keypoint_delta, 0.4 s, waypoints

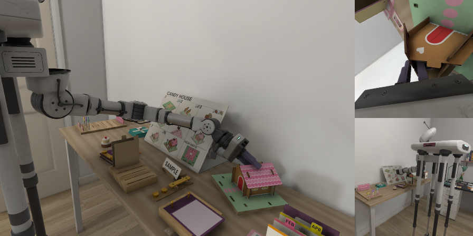R 296 375 673, 68 48 -55, -13 82 55, 17. Base. Camera 1301, 1 29 96, 100 -4 0

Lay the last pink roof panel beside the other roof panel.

R418420553518534554501528554 B500500500
